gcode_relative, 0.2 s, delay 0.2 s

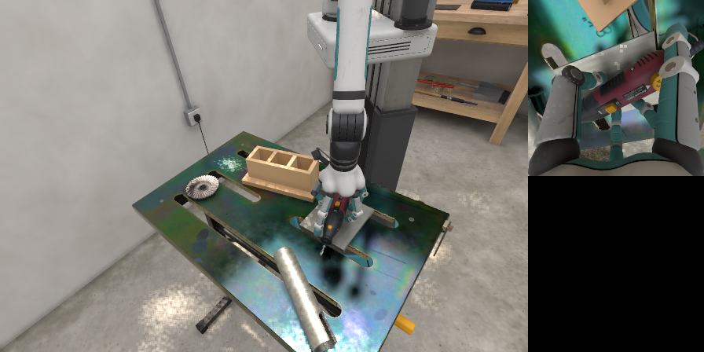R 187 484 37, 0 0 -100, -88 47 0, 52, tips 0 -35 146, 97 -31 142, 19 28 146, -19 28 146, -91 -29 145. Camera 346 973 598, 3 -76 -65, -99 6 -11

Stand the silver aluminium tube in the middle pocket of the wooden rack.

G91 G1 X0.0 Y0.0 Z0.0 A0.0 B0.0 C0.0 S69.4
M100 (index) 7.4 -2.9 -6.5
M100 (middle) -1.1 0.1 -0.2
M100 (little) -6.3 -2.0 -4.6
